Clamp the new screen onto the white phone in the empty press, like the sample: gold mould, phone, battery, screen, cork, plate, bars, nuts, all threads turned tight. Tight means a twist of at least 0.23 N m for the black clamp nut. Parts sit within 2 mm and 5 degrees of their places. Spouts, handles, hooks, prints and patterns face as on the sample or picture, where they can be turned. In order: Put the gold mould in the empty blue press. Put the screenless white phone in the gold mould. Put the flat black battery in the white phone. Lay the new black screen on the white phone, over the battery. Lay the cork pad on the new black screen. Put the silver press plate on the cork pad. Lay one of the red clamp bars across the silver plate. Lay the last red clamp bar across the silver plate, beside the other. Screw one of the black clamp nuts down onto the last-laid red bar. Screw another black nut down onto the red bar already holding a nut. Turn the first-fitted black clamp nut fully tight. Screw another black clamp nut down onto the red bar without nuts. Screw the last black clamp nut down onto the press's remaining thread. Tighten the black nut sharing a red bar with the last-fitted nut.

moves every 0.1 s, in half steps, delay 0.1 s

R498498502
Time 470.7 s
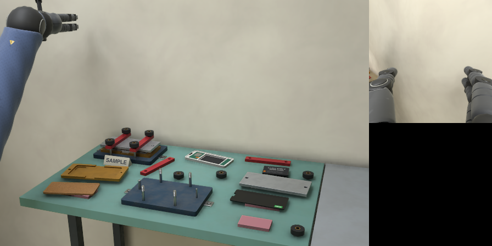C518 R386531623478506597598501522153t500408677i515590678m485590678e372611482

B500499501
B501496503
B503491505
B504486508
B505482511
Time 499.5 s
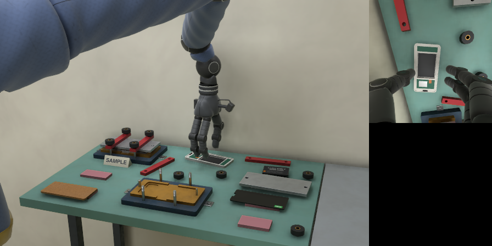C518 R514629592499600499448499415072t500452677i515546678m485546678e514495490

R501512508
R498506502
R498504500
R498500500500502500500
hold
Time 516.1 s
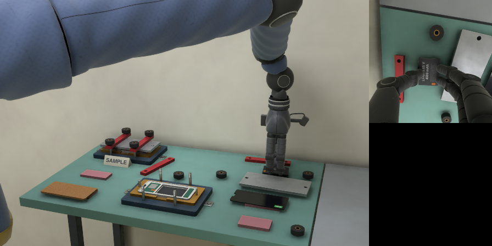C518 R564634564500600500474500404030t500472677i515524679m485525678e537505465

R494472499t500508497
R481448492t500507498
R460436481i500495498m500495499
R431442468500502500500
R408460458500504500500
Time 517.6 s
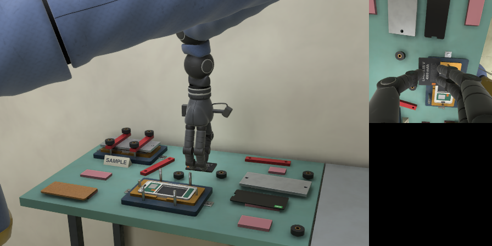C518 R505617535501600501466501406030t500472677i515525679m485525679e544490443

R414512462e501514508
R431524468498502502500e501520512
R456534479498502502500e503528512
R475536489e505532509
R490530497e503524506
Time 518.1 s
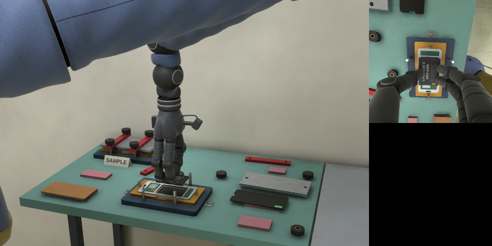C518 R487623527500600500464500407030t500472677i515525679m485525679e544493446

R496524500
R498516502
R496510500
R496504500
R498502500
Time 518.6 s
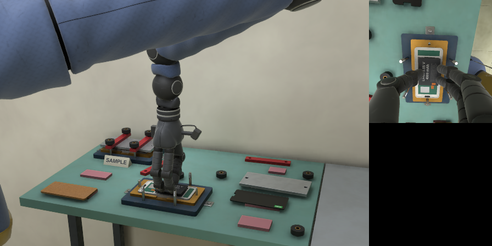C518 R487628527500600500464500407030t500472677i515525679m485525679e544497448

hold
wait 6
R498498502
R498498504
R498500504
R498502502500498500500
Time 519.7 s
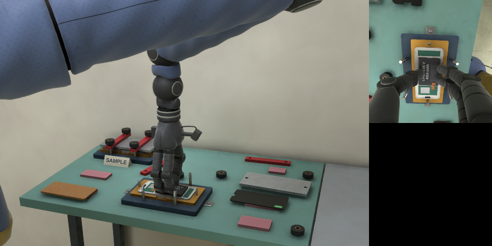C518 R487629527500600500464500407030t500472677i515525679m485525679e544498448

R498502500
R498502500
hold
hold
hold
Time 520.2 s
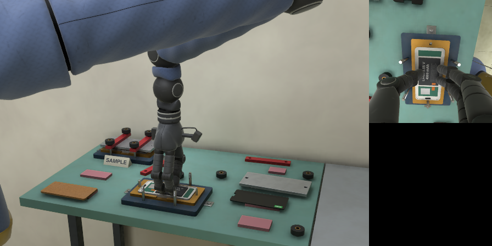C518 R487630527500600500464500407030t500472677i515525679m485525679e544499448

R496498500
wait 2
Rt500506499
Rt500504499i500497499m500497499
Rt500501499i500500499m500500499
Rt500499499i500503499m500502499
R498496502
Rt500498500m500502500
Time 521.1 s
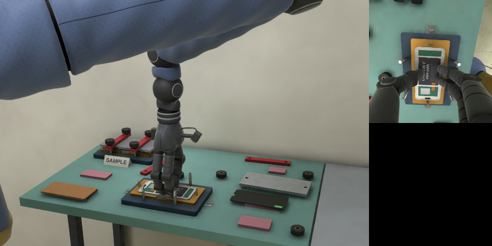C518 R487630527500600500464500407031t500472676i515525678m485525678e544499448

hold
R498496500
hold
R498494500
hold
hold
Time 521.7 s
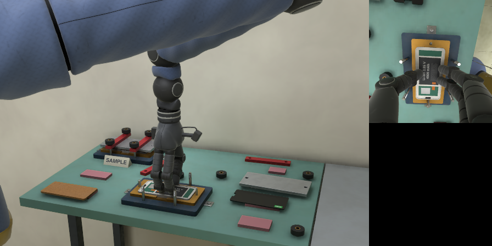C518 R487630528500600500464500407034t500471676i515528678m485527678e544498448

hold
R496486500t500491500i500509500m500510500
R500470500t500487500i500513500m500514500
R518452498
R541444492500502500500m500506500
R578458489e519476438
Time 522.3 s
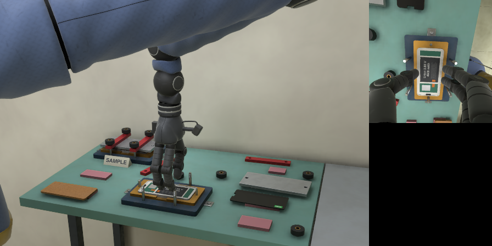C518 R488624527500600500464500407057t500460676i515538678m485539678e544495446

R610482484500502500500e522488430
R629500482500502500500e524502428
R629510482500502500500e521510438
R625512482500502498500
R621514483500502498500
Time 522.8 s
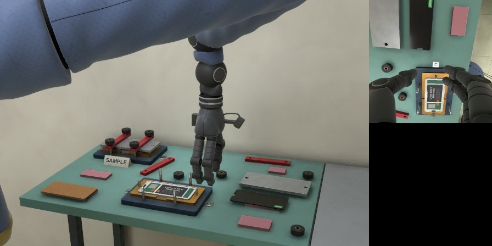C518 R517620523499600500463500407060t500458676i515540678m485540678e550492429

R602522485500502498500
R584528487500502498500
R555532492
R533532496e504520500
R512526499502502496500
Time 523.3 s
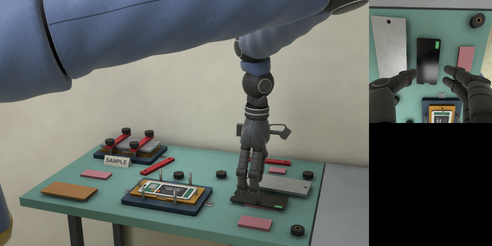C518 R542627520499600500461499408060t500458676i515540678m485540678e553497420

R502518500
R496510500
R496506500
hold
hold
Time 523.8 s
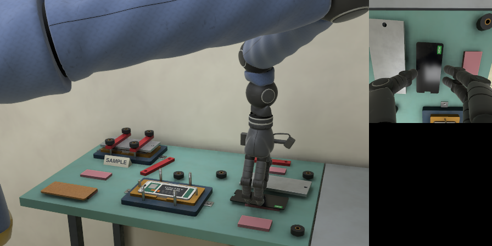C518 R545632519500600501460501408060t500458676i515540678m485540678e553499420

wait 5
R498496502
hold
hold
R496496500
hold
R498498500t500504500i500496500m500496500
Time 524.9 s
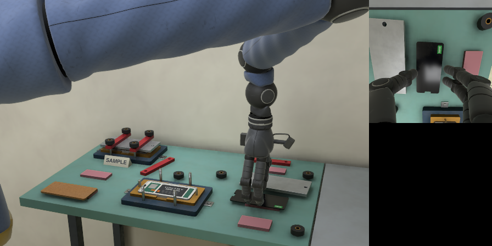C518 R544632520500600501461501408060t500458676i515540678m485540678e553499421

R500502500t500505500m500495500
R502506500498498500500i500496500
R502506502t500505500i500496500m500495500
R500504502t500505500i500496500m500495500
Rt500505500i500495500m500495500
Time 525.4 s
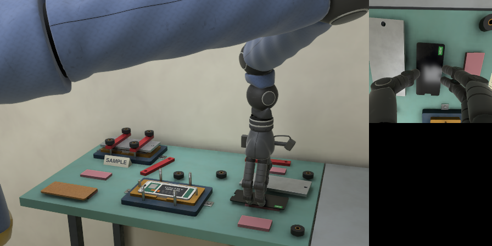C518 R545634520500600500461500408048t500464676i515535678m485534678e553500422

R496498500t500505500i500496500m500496500
Rt500505500i500496500m500496500
Rt500499500i500500501m500501500
Rt500503499i500498500m500498500
Rt500506498i500496499m500496499
Rt500509497i500493498m500493498
Rt500509498
R498496500i500494498
R496486500t500508499i500495499m500494499
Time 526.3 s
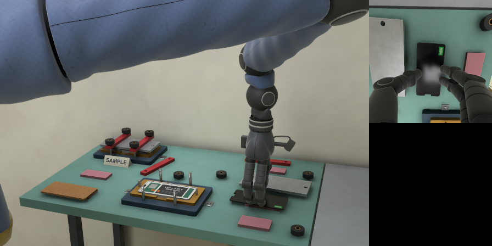C518 R545634520500600500461500408042t500467676i515532678m485532678e553500422

R490474501t500507498m500495499
R471456505
R447446508500498500500t500506498i500496499
R414446513m500495499e490470517
R390454516500498500500e486474533
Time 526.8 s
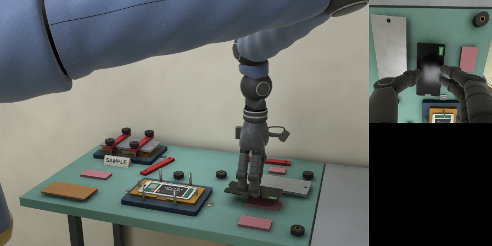C518 R540626521500600500462500408042t500468677i515532678m485532678e552496421

R377462519e485480543
R375470518498496502500t500505499e485486547
R375470518e482488552
R375472516e480488556
R381480517500498502500m500496499e477492558
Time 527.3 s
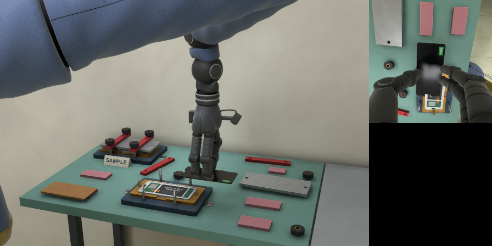C518 R509617525500600500464500407042t500468677i515532678m485532678e548490433

R392494516500496502500
R418516513
R449536506
R475544503
R490540501
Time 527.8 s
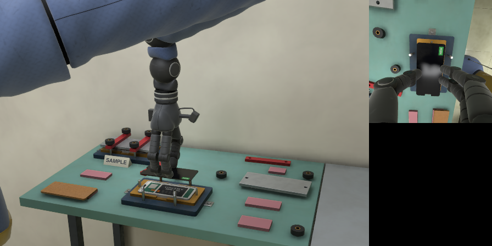C518 R485619528500600500466500406042t500468677i515532678m485532678e543491447

R498530500
R498524498
R498516500
R498508500
R498504500
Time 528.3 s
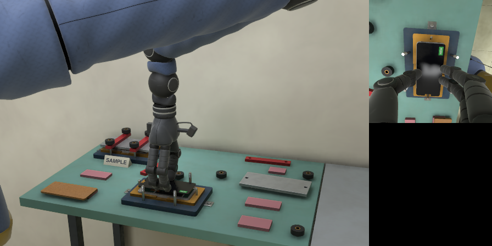C518 R484627529499600500466500406042t500468677i515532678m485532678e543497449

R498502500
hold
hold
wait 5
R496500500
R496504500500500498500
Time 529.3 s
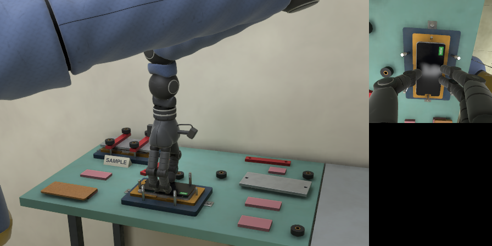C518 R484628529499600500466500406042t500468677i515532678m485532678e543498449

R498506500
R498504500
R498502500e500500500
hold
R496500502
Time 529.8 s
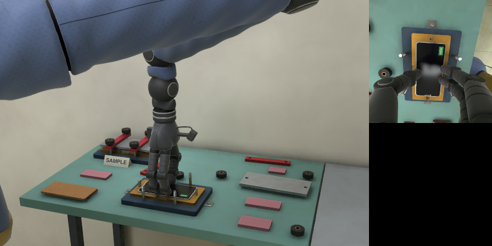C518 R484630528500600500466500406042t500467677i515532678m485532678e543498450

hold
R498498500
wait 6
Rt500504499i500497499m500497499
Rt500501500i500499500m500499500
Rt500498500i500502500m500502500
Rt500497500
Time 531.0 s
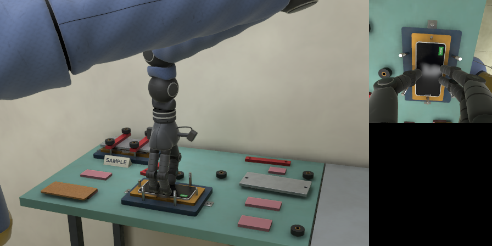C518 R484630528500600500466500406042t500467677i515532678m485532678e543498450

hold
hold
hold
R498496500
R498494500
hold
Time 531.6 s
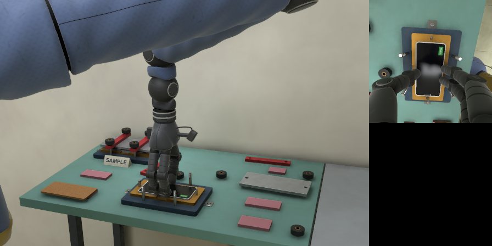C518 R484630528500600500466500406047t500464677i515533678m485533678e543498450

R496496502
hold
hold
R498484500t500499500i500502500m500502500
R494470499t500493500i500508500m500508500
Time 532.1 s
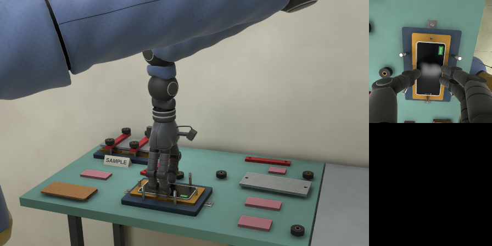C518 R484629529500600500466500406047t500464677i515534678m485533678e543498450

R480452502
R457444505
R418456511
R384478515t500499500e460486572
R371496518
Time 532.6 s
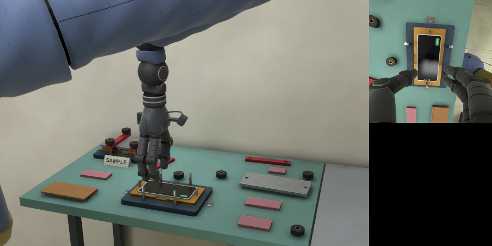C518 R475619530500600501466501406061t500458677i515541678m485541678e540492454

R367504517
R369508516500502500500
R368510513
R370510514e427518593
R373514516e428518587
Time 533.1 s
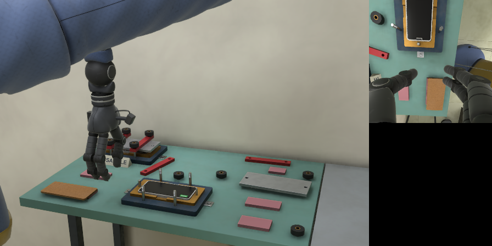C518 R441620534501600500465501406061t500457677i515541678m485541678e524494479

R392520514e435526573
R412528510e445534560
R443532506e463534540
R467532504e479530524
R486526500e495524509
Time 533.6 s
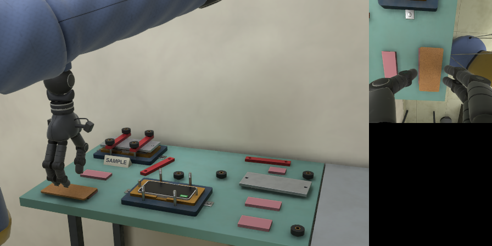C518 R415626537501600500465500406061t500457677i515541678m485541678e507500498

R492518499
R496510500
R498506500
hold
hold
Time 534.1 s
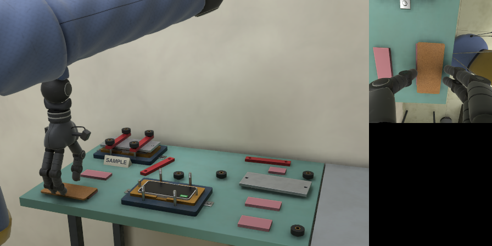C518 R413631537500600500465500406061t500457677i515541678m485541678e505503500

hold
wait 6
R498504498t500505500i500495500m500495500
R498510498
R498510498t500505500i500495500m500495500
R498508500t500505500i500495500m500495500
